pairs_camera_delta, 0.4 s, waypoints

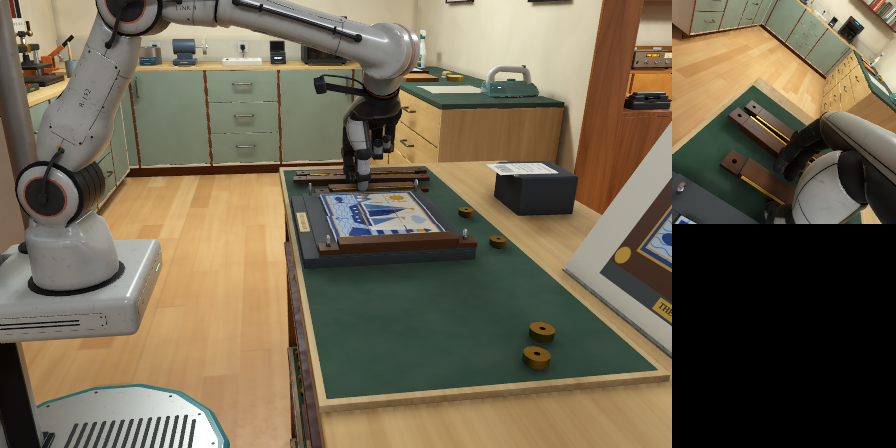R 47 -90 1103, 0 93 36, -14 -36 92, 39, tips 21 36 176, 33 97 178, 9 96 178, -14 57 94, -30 55 84. Base. Camera 346, 1 -93 -36

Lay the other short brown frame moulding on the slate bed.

position x=+1 y=+7 z=+2 grip=-1 thumb thumb_x=+0 thumb_y=+1 thumb_z=+0 index index_x=+0 index_y=-1 index_z=+0 middle middle_x=+0 middle_y=-1 middle_z=+0 ring ring_x=+0 ring_y=+0 ring_z=+0 little little_x=+0 little_y=+0 little_z=+0 | base forward=+0 left=+0 turn_left=+0.0
